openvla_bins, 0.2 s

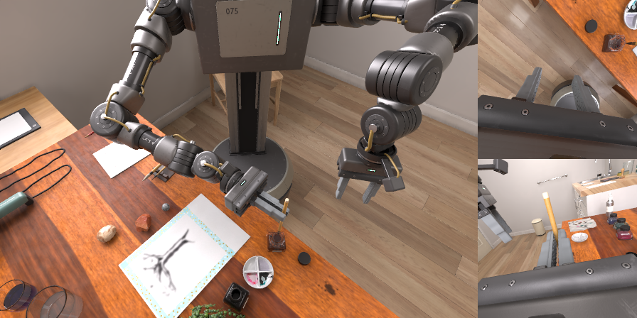R 95 120 547, 79 47 -39, -61 63 -48, 6. L 270 86 585, -1 74 67, -98 -15 15, 50. Camera 1444, -2 -61 -79

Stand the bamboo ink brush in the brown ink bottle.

128 133 134 128 128 128 0 128 128 128 128 128 128 117
